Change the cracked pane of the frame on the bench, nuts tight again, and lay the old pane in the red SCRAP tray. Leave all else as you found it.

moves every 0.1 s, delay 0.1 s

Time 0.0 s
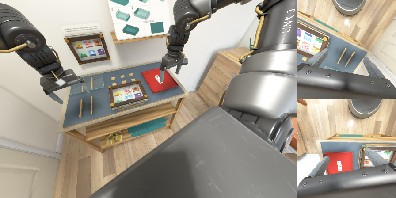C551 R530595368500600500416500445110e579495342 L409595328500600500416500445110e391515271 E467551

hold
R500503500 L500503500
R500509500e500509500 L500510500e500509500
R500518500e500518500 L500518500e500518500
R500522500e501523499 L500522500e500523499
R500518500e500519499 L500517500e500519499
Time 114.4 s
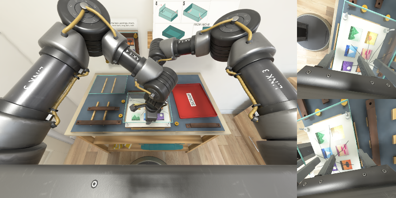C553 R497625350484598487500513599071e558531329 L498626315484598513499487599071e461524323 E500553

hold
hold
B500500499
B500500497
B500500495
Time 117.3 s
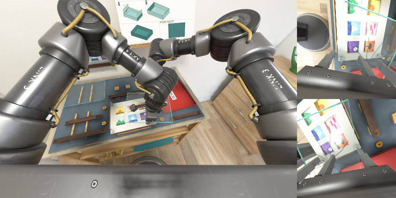C553 R497625350484598487500513599071e558531329 L497626315484598513499487599071e461524323 E500553

B500500497
B500500492
B500500488
B500500490
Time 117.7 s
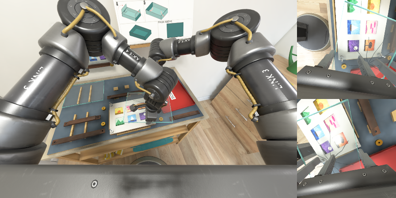C553 R498625350484598487500513599071e559531329 L498626315484598513499487599071e462524323 E500553

hold
hold
hold
B500500500
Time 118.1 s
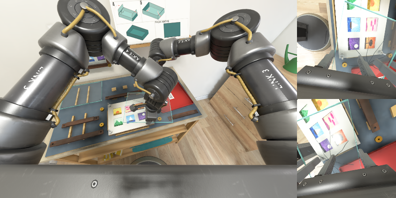C553 R497625350484598487500513599071e558531329 L497626315484598513499487599071e461524323 E500553

hold
hold
hold
hold
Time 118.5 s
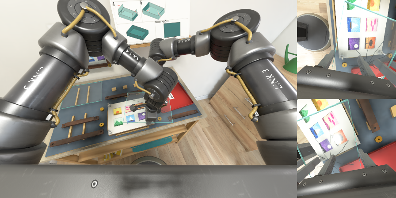C553 R497625350484598487500513599071e558531329 L497626315484598513499487599071e461524323 E500553

R503500497498502500500 L500499506502502500500
R507500500498504500500 L502499509502505500500
R514501504498508500500 L504499514502509500500
R518501507498511500500 L506498518502512500500
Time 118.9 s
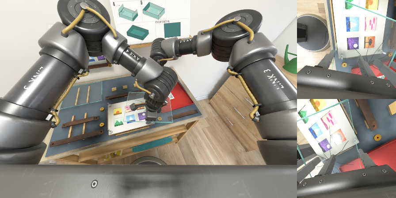C553 R500625352483598488505513599071e561532330 L498626317485598514505487599071e461524323 E500553

R523501511498515500500 L507498522502515500500
R527500513498517500500 L508499525502518499500
R529501514498518500500 L509499528502519499500
R529501514499519500500 L510500529502520499500
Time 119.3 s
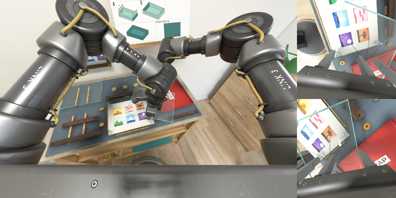C553 R510626358481598491526514595071e570533330 L501626325489598516526487596071e460524324 E500553

R529501513499519500500 L511499530502520500500
R529501512499519501500 L511500530502520499500
R528502512498519501500 L512499531502520499500e500498499
R528502512498519501500 L513500532502520499500
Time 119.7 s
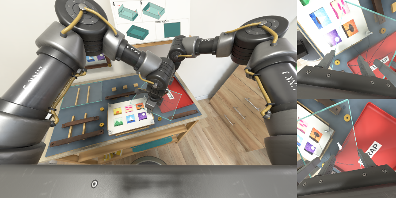C553 R520626364480598496547513587071e578534329 L504626333493598518547487588071e459524324 E500553

R527502512498519500500 L514500533502520499500
R527502512499519501500 L515501533502520499500
R526503511499519501500 L515501533502520498500
R526503512499519501500 L517502534502520498500
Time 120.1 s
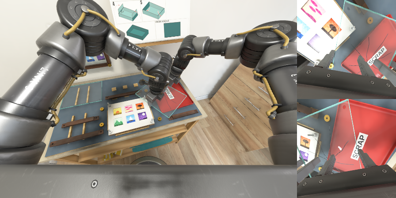C553 R532627369479598501568513572071e587536328 L508627344497598520568487573071e459524324 E500553

R526504512498519501500 L518502535502519498500
R525505512499519501500 L519503535502519499500e507515502
R525506512499519501500 L520505536502520499500e508521503
R524507512499518501500 L522507535501520498500e510526503
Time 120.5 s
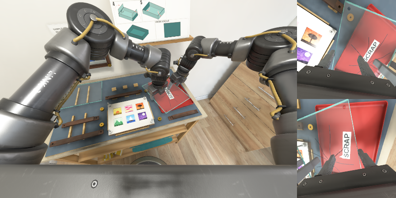C553 R543629375480598506584514553071e593539326 L513629357503598520583487554071e461528325 E500553

R522510512499516501500 L521509533501517498500e512529502
R518512511499513501500 L520510529501514498500e514529500
R512511509500509501500 L517511521502509498500e513524499
R506509506 L513509514502505498500e511517498
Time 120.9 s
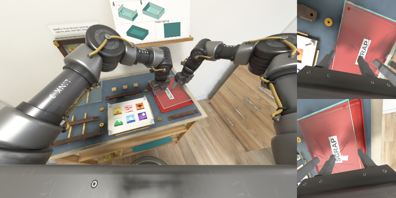C553 R552633380482598510593514534071e597542325 L519633368507598518593487535071e465538325 E500553

R501505502500501501500 L509505506e505509499
R497502500 Le501505500
hold
hold
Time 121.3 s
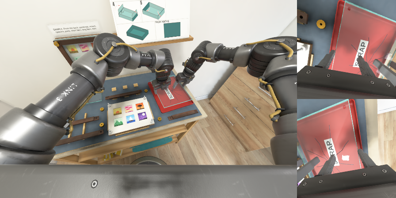C553 R554635381482598511594513532071e598544325 L521635371508598519594486533071e468543325 E500553

hold
R495502498 L504501500500501499500
R495505499 L503504501
R495509499499500501500 L503509501
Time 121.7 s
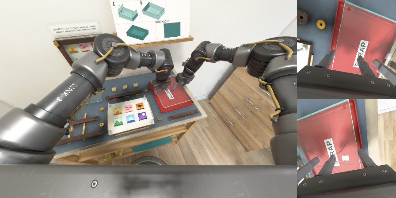C553 R554636381482598511594513532071e598545325 L521635371508598519594486532071e468543325 E500553

R495511499 L504512500
R495513498 L504513500e500516501
R495514498 L504513500
R495513498 L504512500
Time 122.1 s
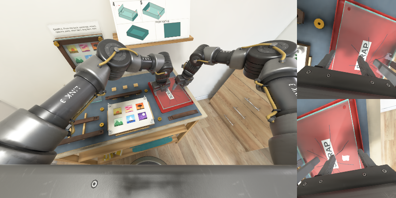C553 R554641381483598510594513531071e596548326 L521641371508598519594487532071e469549325 E500553

R496510499 L504510500
R496506499500499502500 L503506499
R497502499 L502502498
R498500499500499501500
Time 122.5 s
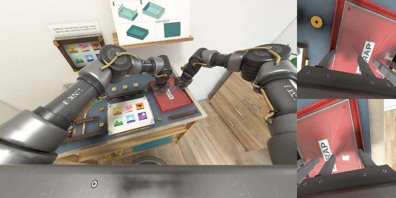C553 R554644381482598510594514531071e596550326 L521644371508598519594486532071e469551325 E500553

R498500499500500499500 L501500498500500500500
R499500499 L500500498500500501500
R499499500500500499500
R500499500 L499500499
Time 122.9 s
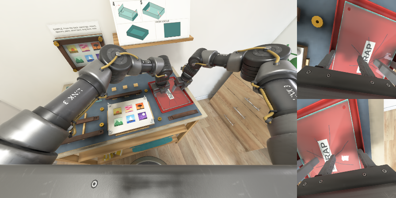C553 R554644381483598511594512531070e596550326 L521644370507598519594487532070e469551325 E500553

L499500499499500500500
R500499500
hold
hold
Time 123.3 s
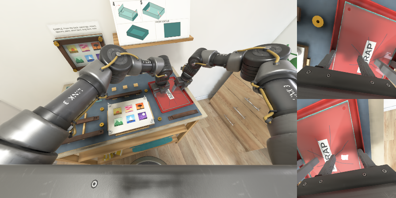C553 R554644382484598511594512532070e596550326 L520644370507598518594488532070e469551325 E500553

R500497500 L500497500
R499494499 L501494500
R498489499 L502488501
R497486498 L503485500
R499483499 L501483500
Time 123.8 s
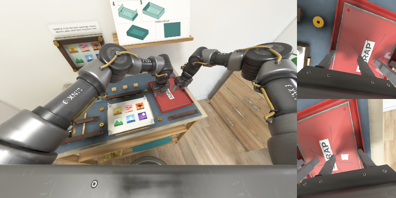C553 R554641381484598511594512532070e596548326 L521641370507598518594488532070e470549325 E500553

R501483500501500501515 L495483499502500500515
R499479504508502504500 L481479500509500501500
R493476505515505507529e533490485 L467476501517501503528
R479475503520509508500 L455475505521503504500
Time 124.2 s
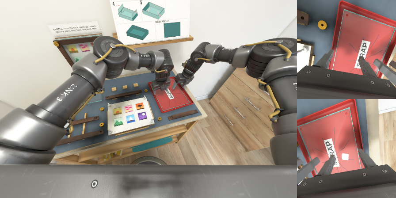C553 R553634382481597517594513531087e603544323 L517634370506597525594486531091e461541327 E500553

R466478500521512507515 L449478508522506504511
R456485497520514506500 L444485511519508504500
R454490497517515504500 L443491513516509503500e450483503
R453494496511514503500 L445495514510510502500
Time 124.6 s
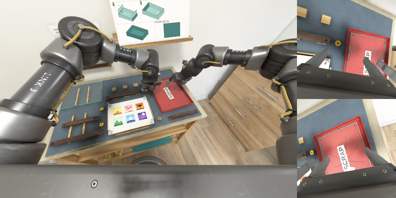C553 R543627383477588541597515521109e606544322 L500627373504588548596484521109e446534330 E500553

R455496496506512501500 L451497512505511501500
R464498496502509500500 L462498509502509501500
R474500497500506500500 L474499507500507500500
R488500498500504500500 L488500504
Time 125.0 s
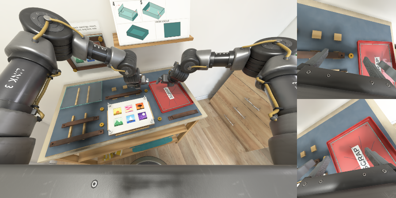C553 R525625380484583554599515506109e591545328 L481625378510583555599485506109e425530329 E500553

R497500499 L497500501
R501500499500500500500
hold
R500500500
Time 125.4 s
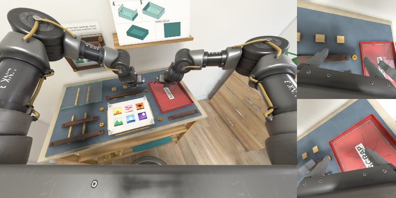C553 R523625380485583554599515504109e589545328 L479625379511583555599484504109e422530329 E500553

hold
B500500504
B502500514
B504500529
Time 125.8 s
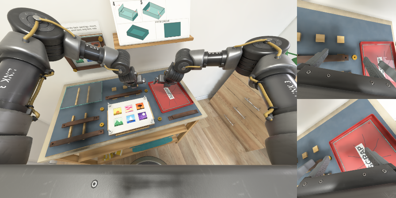C553 R523625380485583554599515504109e588545329 L479625379511583555599484504109e421530328 E500553

R497500500 L497500500 B506500544
L496501501 B507500557
B508501567
R498499500 B509501574
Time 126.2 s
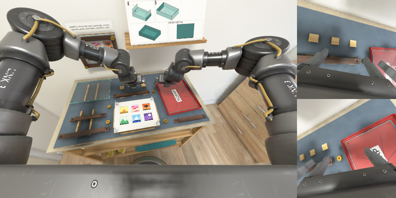C553 R523625380485583554599515504109e586545331 L478625378511583555599485504109e419530327 E500553

L499499499 B509501576
B509501576
B508501572
B508501564
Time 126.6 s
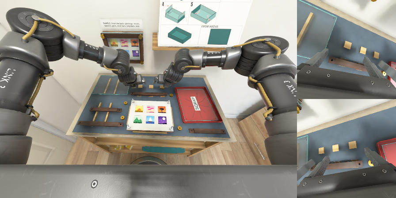C553 R522625380485583554599515504109e586545331 L478625378511583554599484504109e419530327 E500553

B507501555
R502500499 B505500542
L502500500 B503500527
R503500499 B501500511
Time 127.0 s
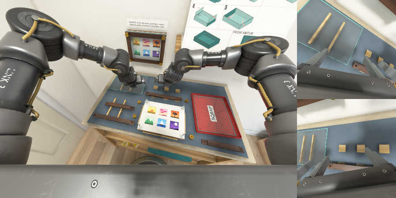C553 R523625380485583554599515504109e589545329 L478625378511583554599484504109e421530328 E500553

R503499499 L504499499
hold
L501500500
hold
